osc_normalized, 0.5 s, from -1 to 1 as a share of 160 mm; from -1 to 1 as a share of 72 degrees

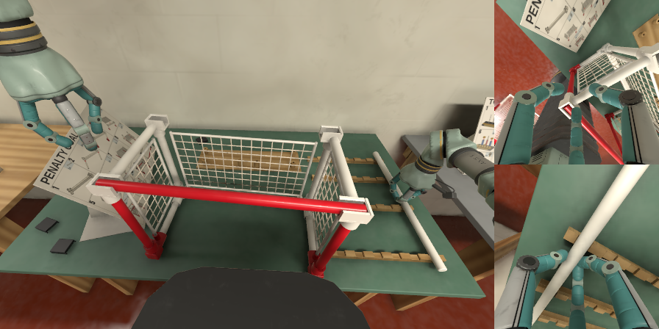R 569 -509 32, 0 0 -100, 0 100 0, 12, tips 0 -24 146, 4 7 144, -7 7 143. L 404 329 384, 0 0 -100, 99 -16 0, 44, tips 0 30 147, 26 -15 147, -26 -15 147. Base. Head 3 44. Camera 108 4 616, 72 4 -70, 5 -100 0

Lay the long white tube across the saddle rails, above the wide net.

[-0.014, 0.297, 0.633, 0.000, 0.001, 0.151, 1.00, 0.000, 0.000, 0.000, 0.000, 0.000, 0.000, 0.000, 0.000, 0.000, 0.001, -0.003, 0.000, 0.000, 0.000, 0.000, 0.38, 0.000, 0.000, 0.000, 0.000, 0.000, 0.000, 0.000, 0.000, 0.000, 0.000, 0.000, 0.000, 0.000, 0.000]
